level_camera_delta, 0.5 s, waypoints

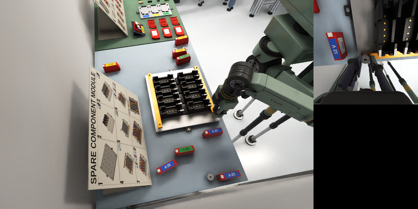R 254 667 336, 0 100 0, -9 0 100, 23. Base. Camera 1596, -1 87 49, 100 2 0

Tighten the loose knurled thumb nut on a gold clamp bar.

R500500500500487500515
